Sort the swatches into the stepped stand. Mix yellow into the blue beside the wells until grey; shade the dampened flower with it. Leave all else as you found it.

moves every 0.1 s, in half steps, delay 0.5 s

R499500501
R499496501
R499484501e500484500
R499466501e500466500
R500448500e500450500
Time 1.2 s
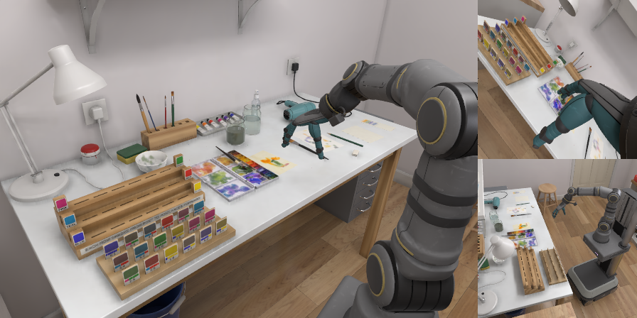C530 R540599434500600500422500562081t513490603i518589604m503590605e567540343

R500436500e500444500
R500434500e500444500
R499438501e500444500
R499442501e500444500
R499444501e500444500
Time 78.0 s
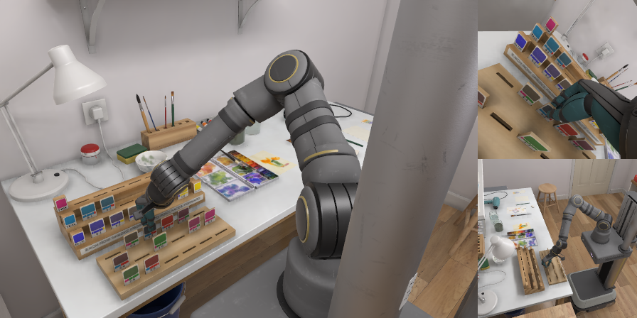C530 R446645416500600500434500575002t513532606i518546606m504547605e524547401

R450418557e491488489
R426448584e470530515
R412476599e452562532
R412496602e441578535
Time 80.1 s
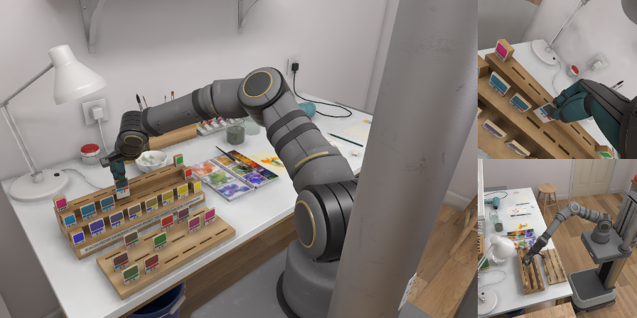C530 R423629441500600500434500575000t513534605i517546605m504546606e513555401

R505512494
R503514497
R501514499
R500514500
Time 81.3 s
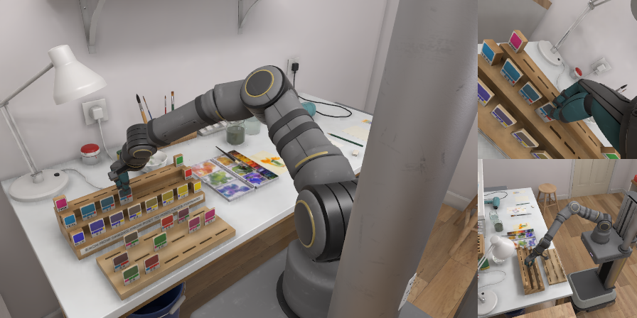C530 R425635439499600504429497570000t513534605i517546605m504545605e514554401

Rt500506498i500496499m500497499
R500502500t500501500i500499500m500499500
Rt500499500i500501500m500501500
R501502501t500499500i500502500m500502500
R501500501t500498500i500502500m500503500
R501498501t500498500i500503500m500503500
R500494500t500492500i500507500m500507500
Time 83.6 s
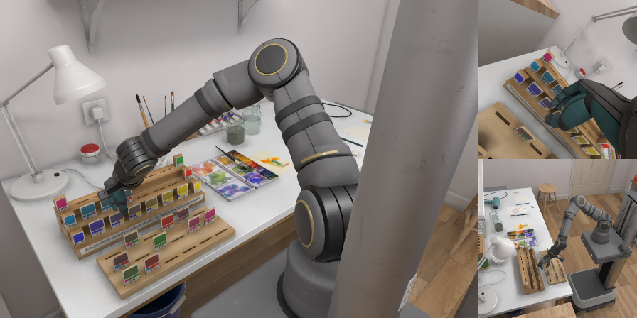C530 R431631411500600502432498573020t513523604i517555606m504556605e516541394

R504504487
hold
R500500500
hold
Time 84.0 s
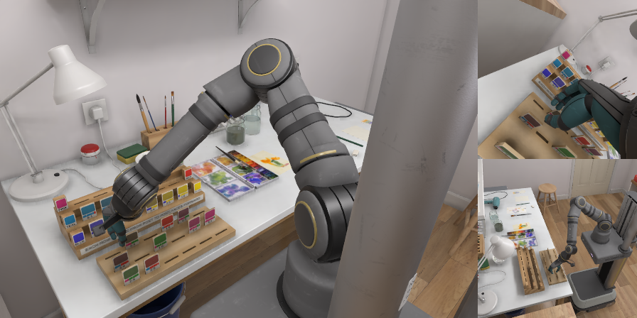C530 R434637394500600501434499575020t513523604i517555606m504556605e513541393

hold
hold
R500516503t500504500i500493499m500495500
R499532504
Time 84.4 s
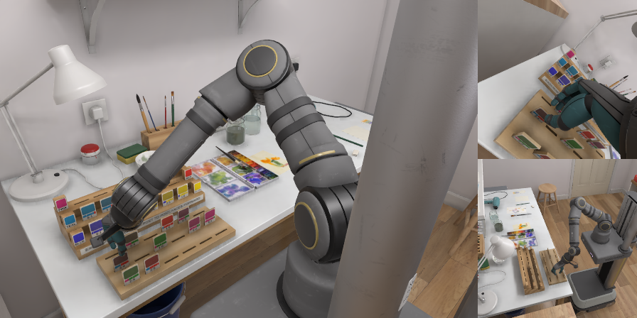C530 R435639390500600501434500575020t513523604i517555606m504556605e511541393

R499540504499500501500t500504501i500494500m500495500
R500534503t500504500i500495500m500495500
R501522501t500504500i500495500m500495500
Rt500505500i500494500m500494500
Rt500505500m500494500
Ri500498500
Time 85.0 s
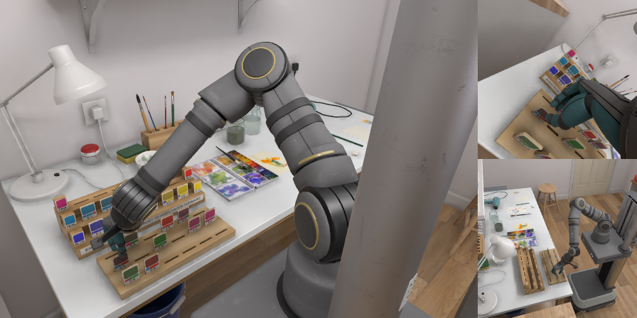C530 R435641390500600500434500575013t513526604i517550605m504552605e510543393

Rt500504498i500496498m500499499
R501498501t501508497i500493497m500499498
R500482503t501512495i499492496m500498497
R500462503t501511496
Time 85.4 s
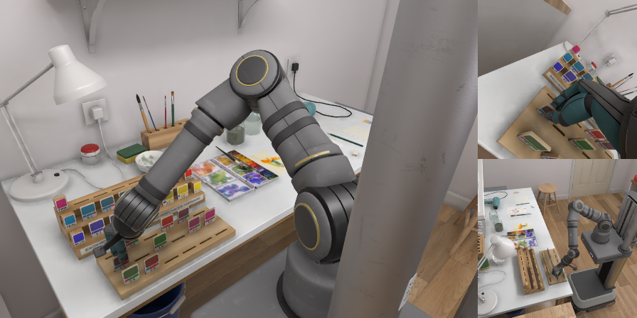C530 R435645390500600500434500575003t513530605i517545606m504547606e509546395

R500430506t501511496i499492497m500497499
R501410514
R499406545e550450481
R496416581
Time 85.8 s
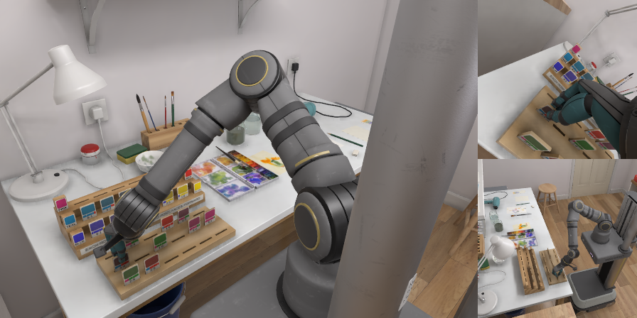C530 R435645390500600500434500575001t513531605i518543606m503545605e509546395

R496436613
R496450632
R496460637
R496464640e524528530
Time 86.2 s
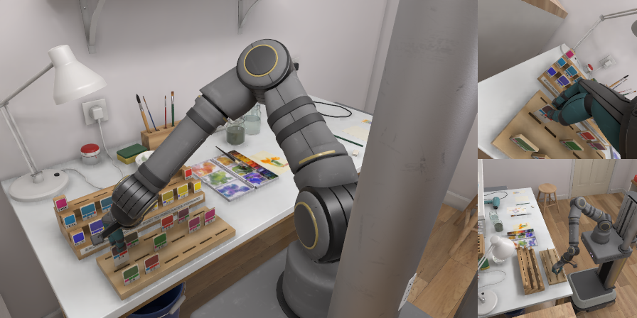C530 R435636391499600500434500575000t513532604i518544606m503545605e513540392

R498466642e520538535
R496468643
R498472642
R497484636
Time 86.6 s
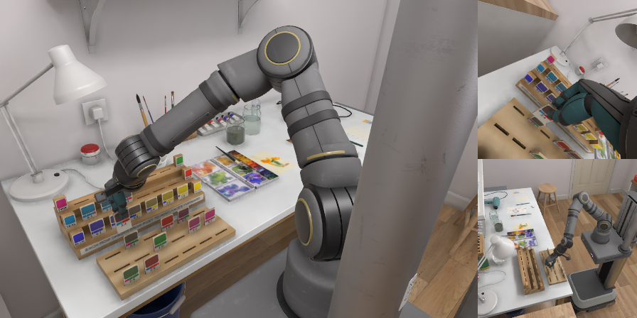C530 R434624407500600500434500575000t513532604i518544606m503545605e520536391

R499524605
R500562568
R500576533e484548521
R499564513
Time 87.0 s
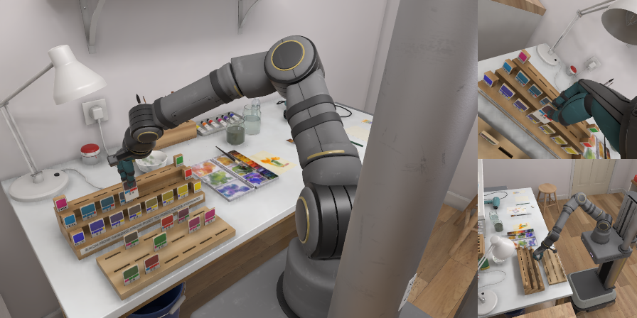C530 R434619429500600499434500575000t513532604i518544606m503545605e524541397

R500538503
hold
hold
hold
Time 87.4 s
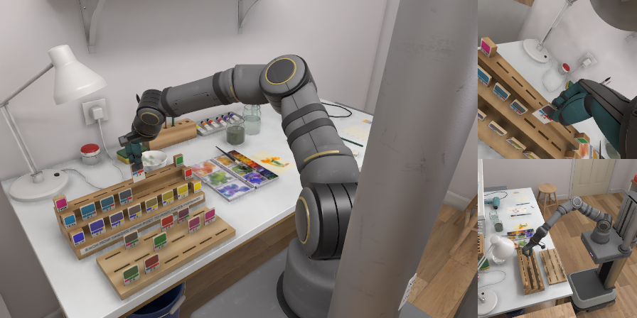C530 R433621448500600499434501575000t513532604i518544606m503545605e522550402

hold
hold
hold
R501502501
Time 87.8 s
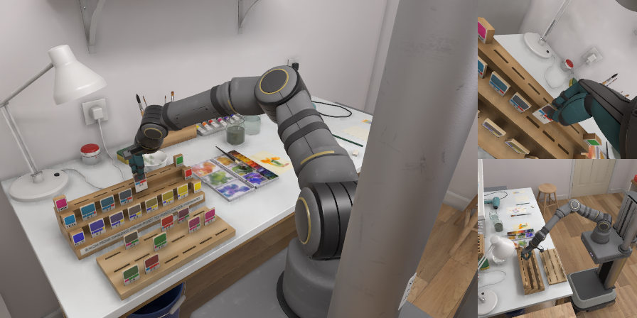C530 R433629450500600500434500575000t513532604i518544606m503545605e520554403

R504506498503502503500
R505508494504504504500
R507510493506506505500
R507510493506506505500
R505512494
R504514496
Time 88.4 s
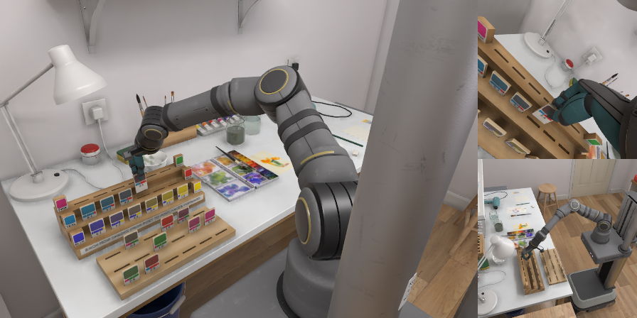C530 R433629450500600500434500575000t513532604i518544606m503545605e520554403

R503514497501502501500
R501514499
R500514500
R500514500
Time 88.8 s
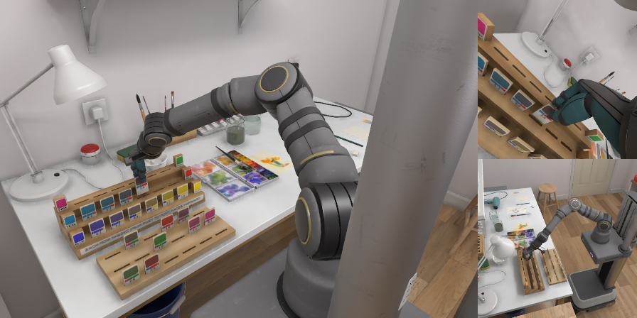C530 R434631449497600503437495577000t513532604i518544606m503545605e521553403

R501514501
R501512501
hold
hold
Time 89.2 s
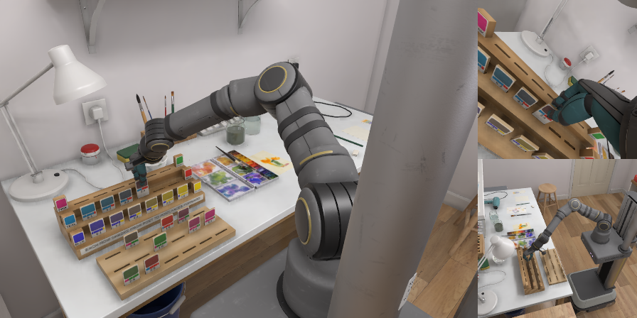C530 R434633448496600504437494578000t513532604i518544606m503545605e520552402

Rt502510497i499491496m501496498
hold
hold
Rt501507498i499494498m500498499
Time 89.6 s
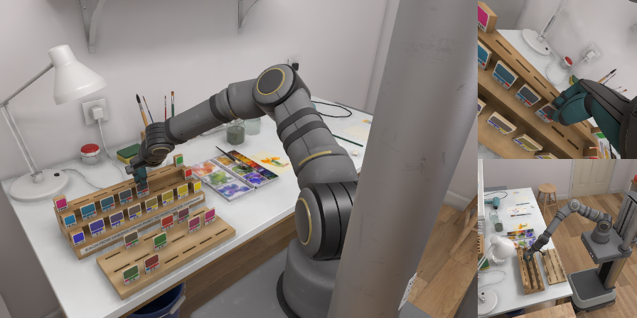C530 R434636448496600504438494578000t513532604i518544606m503545605e520554403

R500500500t500502500i500499500m500499500
R500502500t500499500i500501500m500501500
Rt500499500i500501500m500502500
Rt500498500i500502500m500503500
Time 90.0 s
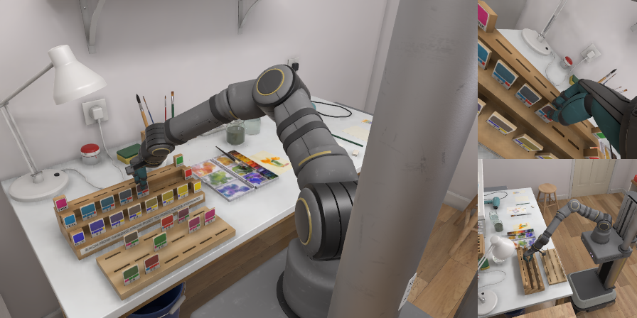C530 R434636448496600504438494578000t513532604i518543605m504545605e520554403

R500498500t500498500i500503500m500503500
R500494500t500494500i500509500m500507500
R501484499t500494500i500510500m500508500
R501458499
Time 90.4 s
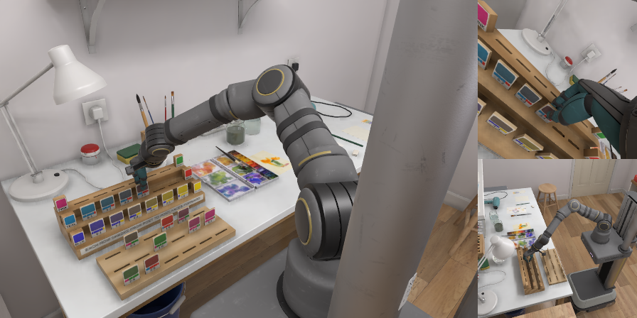C530 R434636448496600504438494578002t513530605i518545606m504545605e520554403

R504434493
R514432464499500499500
R522448431e530440473
R530480402497498497500e527442471
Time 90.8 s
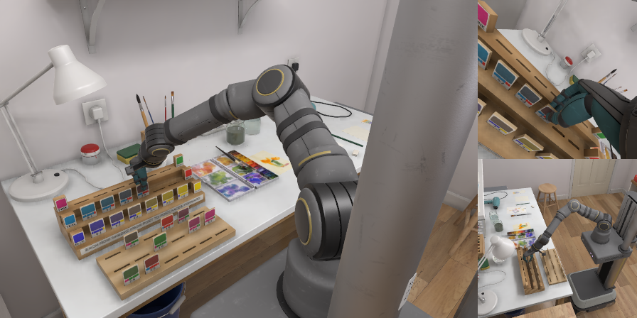C530 R434636448496600504438494578012t513526605i518550606m504551605e519554403

R535508388e523450472
R537526382496498496500e516458474
R539532378496498496500e512466475
R540534379e508474480
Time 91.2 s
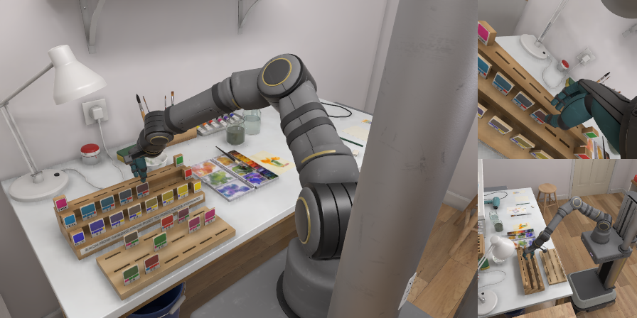C530 R435627445496600504438494578020t513523605i518556606m504556605e522549401

R540536379497496497500
R539536381497496497500
R539534381
R536532387497498497500
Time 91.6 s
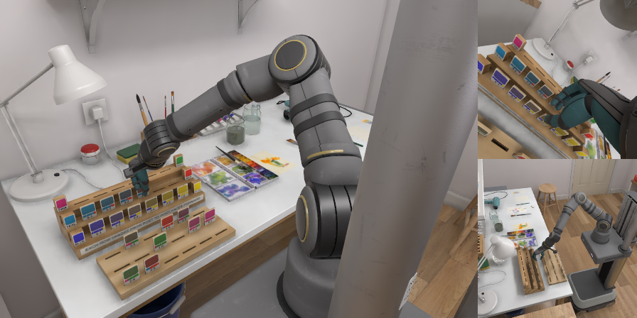C530 R441627427497600503437496577020t513523605i518556606m504556605e526540396

R531528398497498497500
R525522422
R517516445
R511508470
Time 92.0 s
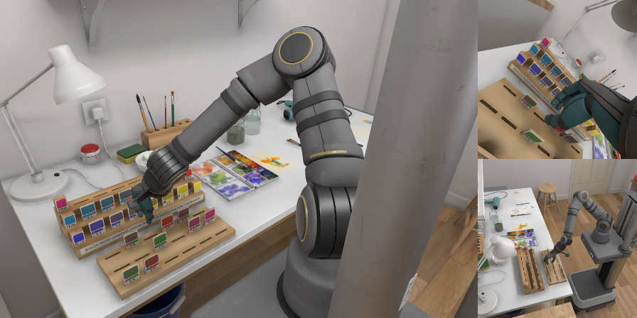C530 R447633408499600502435498576020t513523605i518556606m504556605e527536393

hold
hold
R500500500
hold
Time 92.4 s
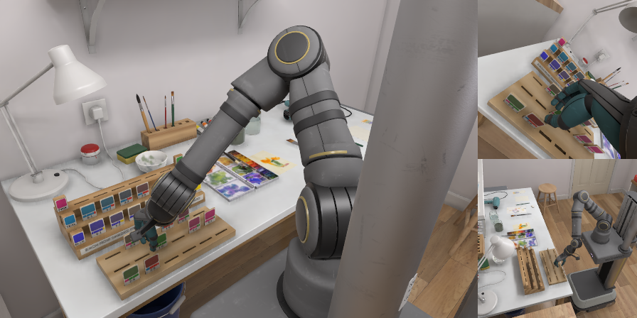C530 R452638392500600501435499576020t513523605i518556606m504556605e524536392

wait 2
R499518501499498499500t500507500i500493500m500495500
R497534503
R497542503t500506500i500493500m500494500
R500536503t500506500i500493500m500494500
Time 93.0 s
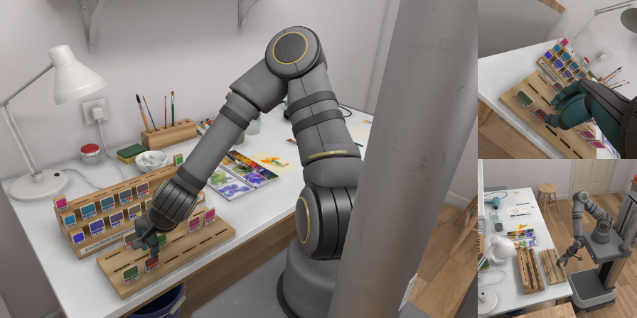C530 R453638389500600500435500576020t513523605i518556606m504556605e523536392

R501522501t500505500i500493500m500494500
Rt500506500i500494499m500494500
Rt500502499m500498499
R500502500t501507497i500495498
Rt501512495i499494497m500499498
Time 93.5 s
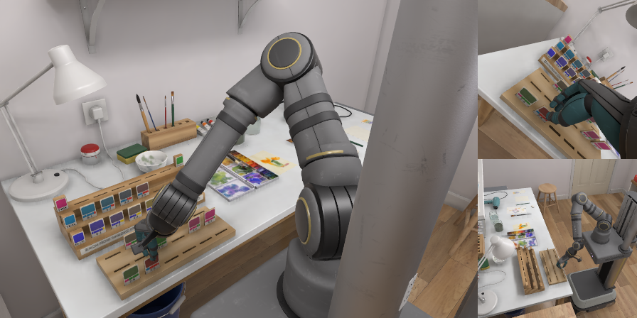C530 R453642389501600500434501575008t513529605i518549606m504551606e521539395

R500498500t501515494i499493497m500498498
R500484500t501514495m500498499
R500464503t501513496
R499436507
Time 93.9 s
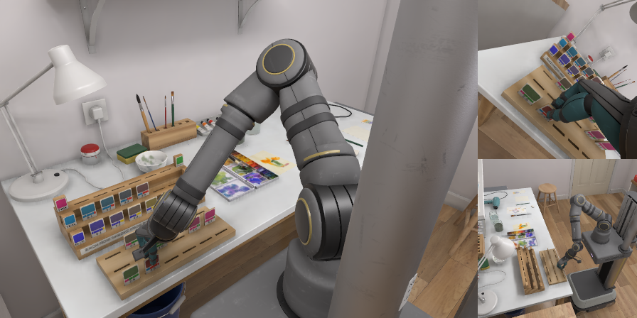C530 R453645389500600500434500575001t513531606i518544606m504545606e520541396

R499416518
R494414548e549442455
R488426581t503514495i500496498e545462468
R484444610e536486490
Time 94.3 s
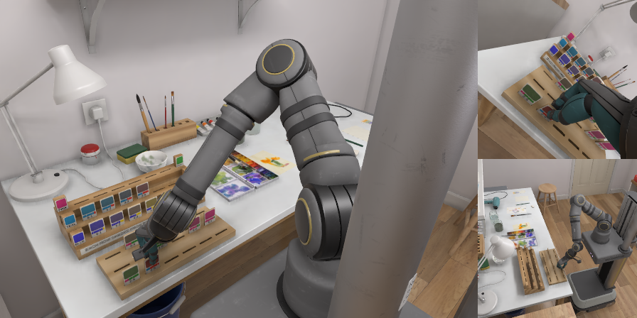C530 R453645389500600500434500575000t513532605i518543606m504545604e520541396

R482458627
R482466632
R482470635
R481472637
